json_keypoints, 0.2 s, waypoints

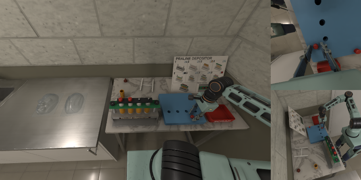R 303 -258 58, 0 0 -100, 100 0 0, 37. Base. Camera -1 132 647, 68 -2 -74, -3 -100 0
{"arm": {"points": [303.3, -258.1, 177.5, 274.9, -258.3, 57.5, 331.8, -258.5, 57.5]}, "base": [0.0, 0.0, 0.000]}

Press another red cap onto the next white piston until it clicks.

{"arm": {"points": [303.5, -257.6, 176.9, 275.3, -257.8, 56.8, 332.2, -258.0, 56.9]}}
